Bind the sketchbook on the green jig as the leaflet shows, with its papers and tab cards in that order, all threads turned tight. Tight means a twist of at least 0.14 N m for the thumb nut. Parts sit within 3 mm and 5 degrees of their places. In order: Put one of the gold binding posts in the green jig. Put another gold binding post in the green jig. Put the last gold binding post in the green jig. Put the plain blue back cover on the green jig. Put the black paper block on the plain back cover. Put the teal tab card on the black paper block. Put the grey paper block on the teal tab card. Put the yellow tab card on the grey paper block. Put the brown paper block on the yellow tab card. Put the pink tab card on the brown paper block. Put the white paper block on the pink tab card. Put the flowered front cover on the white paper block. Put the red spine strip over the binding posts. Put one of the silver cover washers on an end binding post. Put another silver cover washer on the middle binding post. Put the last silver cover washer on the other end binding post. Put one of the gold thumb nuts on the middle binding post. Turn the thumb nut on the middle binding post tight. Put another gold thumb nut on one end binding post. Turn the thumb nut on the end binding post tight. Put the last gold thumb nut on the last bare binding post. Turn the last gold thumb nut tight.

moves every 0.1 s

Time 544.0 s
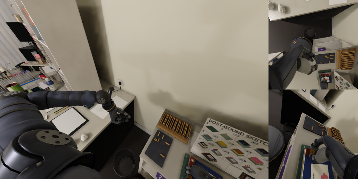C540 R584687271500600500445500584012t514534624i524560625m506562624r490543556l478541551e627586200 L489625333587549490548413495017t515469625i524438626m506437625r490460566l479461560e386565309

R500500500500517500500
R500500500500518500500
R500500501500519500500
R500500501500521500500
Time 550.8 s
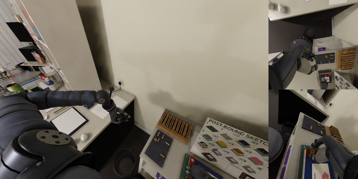C540 R584686271499600500449500586012t513534624i524560625m506562625r490542556l478542551e627587198 L489625333587549490549413495017t515469625i524438626m506437625r490460566l479461560e386565310

R500499500500515499500t507514496i499496499m500493497r500501500
R500500500500517499500
R500500501500519500500
R500500500500521500500t506513496
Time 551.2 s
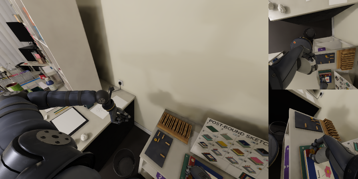C540 R584686271500600500473500596013t514533624i524561625m506562625r490543556l478542550e621594188 L489625333587549490548413495017t515469625i524438626m506437625r490460566l479461560e386565309

R500500500500523500500
R500500500500527500500t506512496
R500500501500530500500
R501500501500534499500e470527486
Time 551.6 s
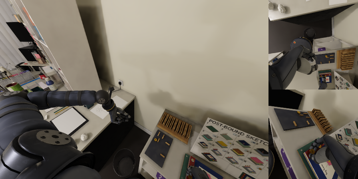C540 R584686271499600500515500599013t515533624i524561625m507562625r490543556l478542550e611604179 L489625333587549490548413495017t515469625i524438626m506437625r490460566l479461560e386565309

R501500500500538499500
R501500500500542499500t505514496
R501500501500546499500t505515495i498494498m499492497e451539502
R501500501500549499500
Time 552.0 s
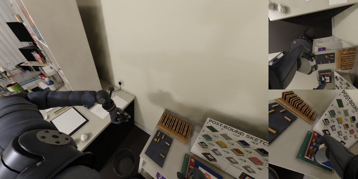C540 R584687271500600500572500569013t514533624i524561625m506561625r490543556l478542550e593619177 L489625333587549490548413495017t515469625i524438626m506437625r490460566l479461560e386565310

R501500500500550500500m499493497
R500500501500549500500m500495498e446531527
R500500502499547500500i499492497m500498499
R500500503499545500500
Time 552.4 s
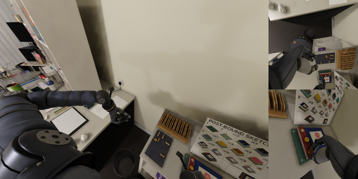C540 R584687270499600500600501503010t512534624i524562625m506557623r490543556l478542550e570632187 L489625333587549490548413494017t515469625i524438626m506437625r490460566l479461560e386565310

R500500504500543500500t510515495m500501500
R500500504500534499500e473509534
R501500503499523499500
R502500503499512500500t511516495i498490497m500498500
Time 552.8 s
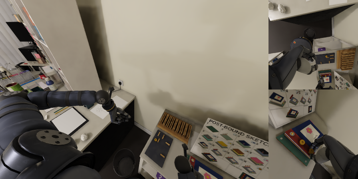C540 R584687270500600500591500459010t512535623i525562625m506558623r490543556l478542550e556637199 L489625333587549490548413495017t515469625i524438626m506437625r490460566l479461560e386565309

R502500502500504500500t511517494m500497499
hold
Rt512517495i497491497
Rt510513496i498493498m500499500
R503500503500498500500t504505499i499497499m500500501
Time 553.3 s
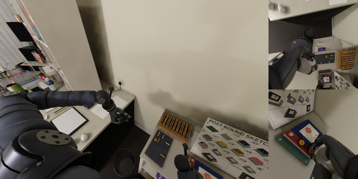C540 R583687270500600499590500457010t512535624i525562625m506557623r490543556l478542550e555637201 L489625333587549490548413495017t515469625i524438626m506437625r490460566l479461560e386565309

R503500503500496500500t500499500i500501500m500501500
R502500503501492500500t500498500i500502500m500502500
R502500503501486501500t501497500i500504500m500504500
R501499502500474501500t502497500i500504500m500504500
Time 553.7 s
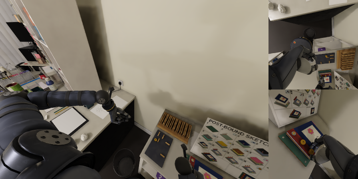C540 R584687271500600500596500472017t510531624i525565625m506560624r490543556l478542550e558637198 L489625333587549490548413495017t515469625i524438626m506437625r490460566l479461560e386565309

R500499501500464500500i500502500m500504500e533491470
R500500501501457500500
R500500500500454500500m500501500
R499500499500455500500e548476471
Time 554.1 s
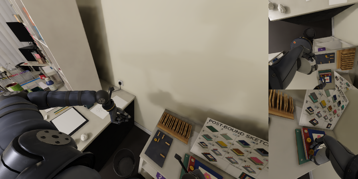C540 R584686271501600500596500527020t512529624i525566625m506563624r490543556l478542550e574631184 L489625333587549490548413495017t515469625i524438626m506437625r490460566l479461560e386565309

R499500500500459501500
R500500500500469501500
R500500500501480501500t503503500i499497500m501500501r500497510l501497509
R500500500501489501500t503504500i499495500m501498501
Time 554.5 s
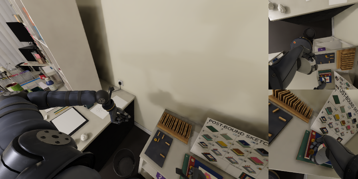C540 R584686271500600500572500569018t513530624i524565625m506563624r490541561l479539555e589622177 L489625333587549490548413495017t515469625i524438626m506437625r490460566l479461560e386565309

R499500499500496500500i499495500m500498501
R500500500t501498501i500495500m500497501
Rt501502500i499498500m500499500
Rt502514496i499493498m500494498r500500498l500501499
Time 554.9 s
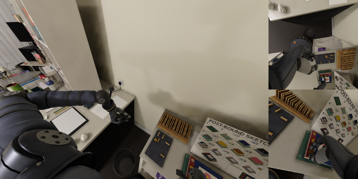C540 R584686271500600500571500571016t515531625i524562626m507561625r490540566l479539559e590621177 L489625333587549490548413495017t515469625i524438626m506437625r490460566l479461560e386565309

Rt503526490i498489495m499490495r500500497l500500497
Rt504529488i498486494m499488494l501500497
R500500500500501500500r500500497l501500497
R500500501500507500500i497484495m499488495r500500497l501501497
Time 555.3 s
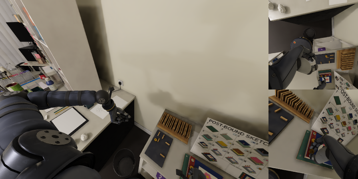C540 R584686271500600500572500569012t514534624i524562625m506560624r490540562l479539556e590621177 L489625333587549490548413495017t515469625i524438626m506437625r490460566l479461560e386565310

R500499501500516500500e484511506
R500499501500528500500i497485495r500500497l500500498
R500500501500538500500t506527488m500488494l500500498
R500500500500534500500
